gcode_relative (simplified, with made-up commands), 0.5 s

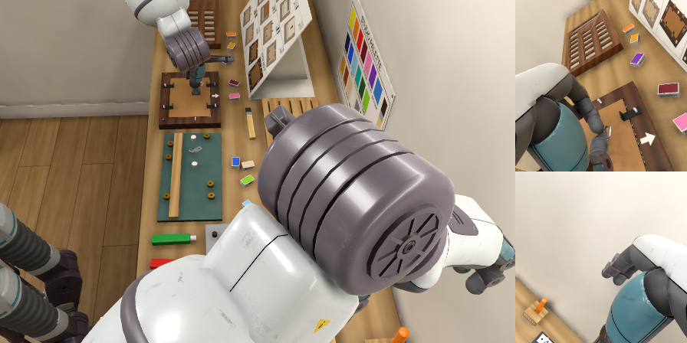R 517 -570 541, 0 0 -100, 100 0 0, 119, tips 21 -14 152, 30 130 154, 6 130 155. L 526 345 47, 0 4 -100, -14 -99 -4, 0, tips 24 -43 134, 28 -71 136, 9 -55 81. Base. Camera 285 -734 988, 25 60 -76, 94 -34 4

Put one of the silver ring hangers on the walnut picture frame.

T2 G91 G1 X1.2 Y10.4 Z-8.9 A0.3 B-0.4 C-1.3 S0.3
